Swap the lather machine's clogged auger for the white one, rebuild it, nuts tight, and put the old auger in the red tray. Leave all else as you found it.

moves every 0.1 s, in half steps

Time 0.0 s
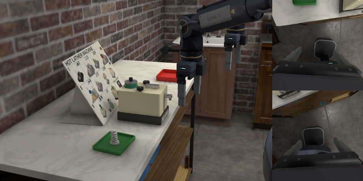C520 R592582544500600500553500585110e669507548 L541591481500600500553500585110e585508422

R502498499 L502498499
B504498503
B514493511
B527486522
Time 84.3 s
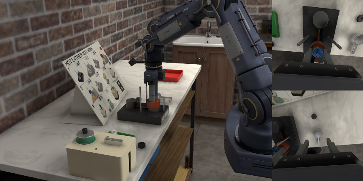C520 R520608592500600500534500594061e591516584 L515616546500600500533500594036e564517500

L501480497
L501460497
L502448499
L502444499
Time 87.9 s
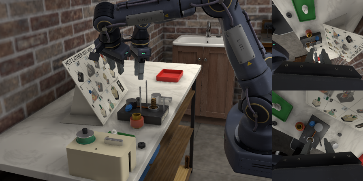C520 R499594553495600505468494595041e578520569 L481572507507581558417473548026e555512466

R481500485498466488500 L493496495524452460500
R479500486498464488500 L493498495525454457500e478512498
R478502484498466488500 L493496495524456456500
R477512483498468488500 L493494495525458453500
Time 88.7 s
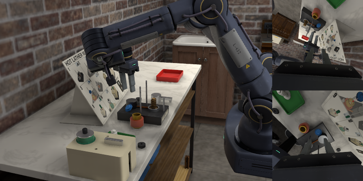C520 R489607545510600502435505576041e560537564 L478571505510554583403525495026e547517463

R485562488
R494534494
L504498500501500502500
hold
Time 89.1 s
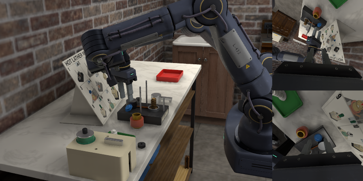C520 R487614544509600502435504576041e557542562 L478571505510553584404526495026e547517462

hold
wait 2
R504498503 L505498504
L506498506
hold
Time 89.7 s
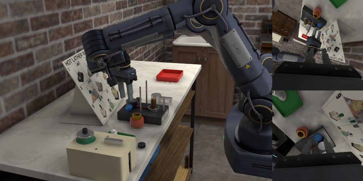C520 R487614544509600502435504576041e557541562 L478571505510553584404526495026e547517462

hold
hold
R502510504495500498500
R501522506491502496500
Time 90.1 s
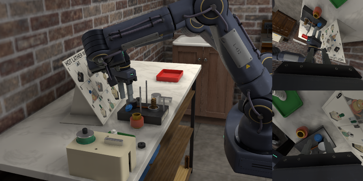C520 R487615544510599500435507576041e557542563 L478571505510553584404526495026e547517462

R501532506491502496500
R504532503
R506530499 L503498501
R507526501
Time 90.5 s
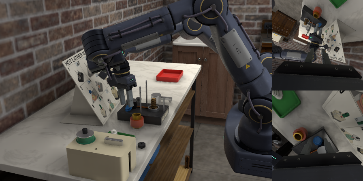C520 R487622544512599497436510576041e555545565 L478571506510553584404526495026e547517462

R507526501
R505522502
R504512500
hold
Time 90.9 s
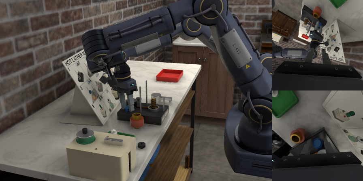C520 R488626544512599497436510576041e554546565 L478571506510553584404526495026e547517462

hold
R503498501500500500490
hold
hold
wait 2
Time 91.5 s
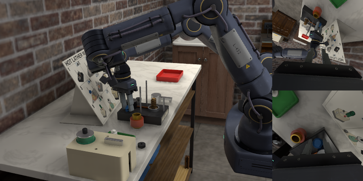C520 R488626544512599497436510576034e554546565 L478571506510553584404526495026e547517462

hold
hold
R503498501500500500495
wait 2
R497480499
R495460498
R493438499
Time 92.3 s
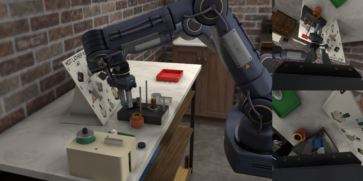C520 R487620544512599497436510576034e555545564 L478571506510553584404526495026e547517462

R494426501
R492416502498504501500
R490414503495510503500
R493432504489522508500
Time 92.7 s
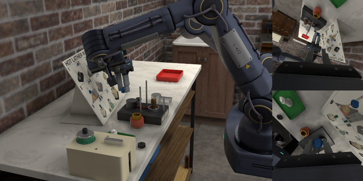C520 R484603544510599494440511579034e556543563 L478571506510553584404526495026e547517462

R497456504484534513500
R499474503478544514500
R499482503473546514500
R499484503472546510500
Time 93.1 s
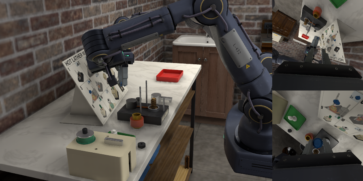C520 R483598545495597476466521592034e562535571 L478571506510553584404526495026e547517462

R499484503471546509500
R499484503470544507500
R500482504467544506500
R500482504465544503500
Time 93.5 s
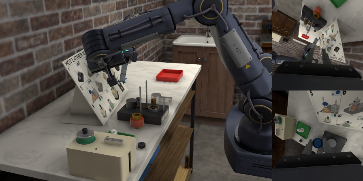C520 R483595545480589459496541591034e570529580 L478571506510553584404526495026e547517462

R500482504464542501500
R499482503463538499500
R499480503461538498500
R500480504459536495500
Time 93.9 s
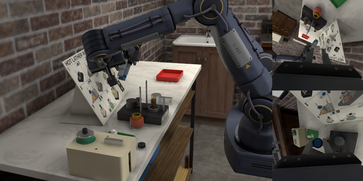C520 R482591546467575443522565573034e576527588 L478571506510553584404526495026e547517462

R500480504458534493500
R502482504455532492500
R502480504455530492500 L502500504
R501478506454528490500 L506502524505496493500
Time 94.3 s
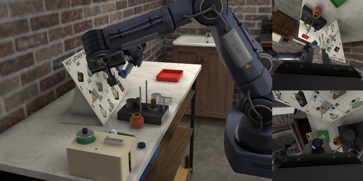C520 R482587547456557430540582541034e581528597 L478571506510553584404527495026e547517462

R500478504453526488500 L508506550514492484500
R500480504452524487500 L511510573519490476500
R503480505451520488500 L512512587524488472500
R503478505451518488500 L515512592525488471500
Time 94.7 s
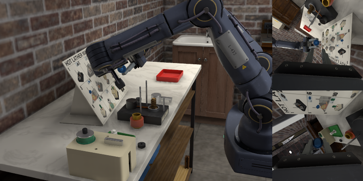C520 R482583548448535422553585503034e584532605 L480574523512537592411545493026e545518465

R503478505451516485500 L514512587525488471500e482516530
R503482505459510487500 L510508571521492475500
R502488504469506492500 L507506553515494481500
R503492501482504496500 L504502525
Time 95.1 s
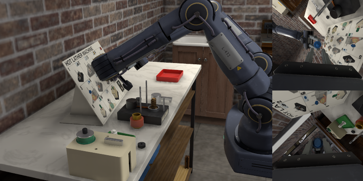C520 R482580549444518419559577476034e585537611 L481576537512523597420560495026e542521470

hold
L504498498
R502498499
L502498504
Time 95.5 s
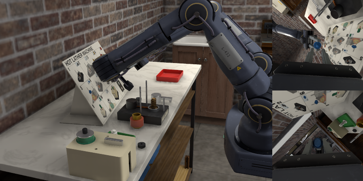C520 R482580549444517419559577475034e585538612 L482576537511523597420560495026e542521471

L504502520
L507508539
L508508545
L507506539
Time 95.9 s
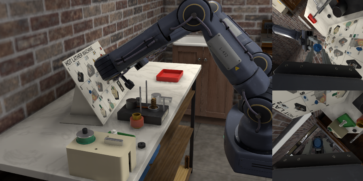C520 R482580549444517419559577475034e585538612 L482578545511523597420560495026e541522473

L507506530
L507504521
L504500512
hold
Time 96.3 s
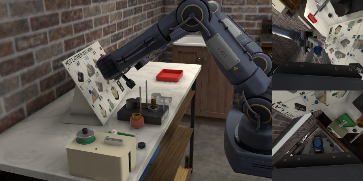C520 R482580549444517419559577475034e585538612 L483578549511523597420560495026e541523476

hold
L503500496502500499474
hold
L502500499500500500500
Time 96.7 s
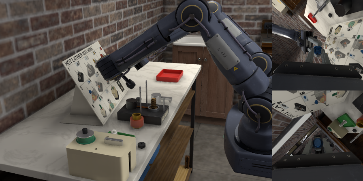C520 R482580549444517419559577475034e585538612 L483579549511522597420560496016e541523475

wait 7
L501498497
hold
hold
hold
R502498499500498500512
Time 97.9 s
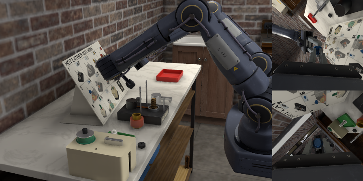C520 R482580549444517419559577475034e585538612 L483578549512523597420560496010e541523475

hold
R504498498500500500500
hold
hold
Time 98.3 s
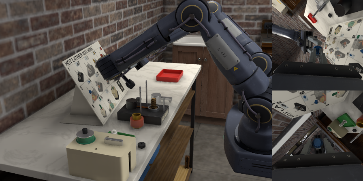C520 R482580549444517419559577475046e585538612 L483578549511523597420560495010e541523475

hold
R511498512
R527494533503500501500
R539492547509500500495
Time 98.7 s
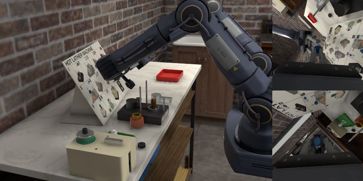C520 R484579552444517419559577476046e588537613 L483579549511522597420560495010e541523475

R540494547520498499500
R537500535531494499500 L504500495496502505500
R535502527538492498500 L506506490488502511500
R535504524542492498500 L509510486477504517500
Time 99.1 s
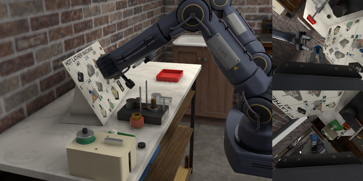C520 R492579561447534422560580494041e596528609 L483579548511527596418557494010e542522476

R535506524542490498500 L510514485470506520500e526482516
R536506526541488496500 L512514485469508523500e528482519
R535506527543486495500 L514516484467510524500
R536504526543486495500 L512516480466510522500
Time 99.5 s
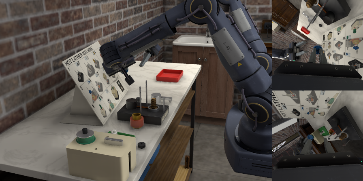C520 R499581567454558433561576523041e600521603 L486583545510549586409541488010e548518478

R536504526542484494500 L510516481466512520500
R537504528540484495500 L512516480466514520500
R536504529539482493500 L512516480466514520500
R537502528538480491500 L512514480466516520500
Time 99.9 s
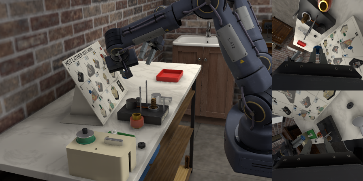C520 R507582573464578448559562552041e604516598 L488587541509571570403523489010e553515482

R536502526538480491500 L512514480466516518500
R536502526537480489500 L511514478465516516500
R537502528536478488500 L511514478465518516500
R538502530535478486500 L511512478465518514500
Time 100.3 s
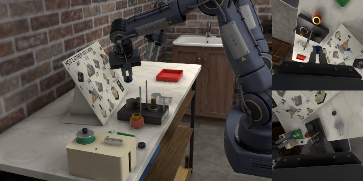C520 R514582579477592467553540575041e605514594 L490590536506587549400508497010e558514487

R538500530535478486500 L513512477466520513500
R537498528535476484500 L513512477465520511500
R537498528534476482500 L512512476464520510500e518510543
R535500527527478483500 L511512478464520510500
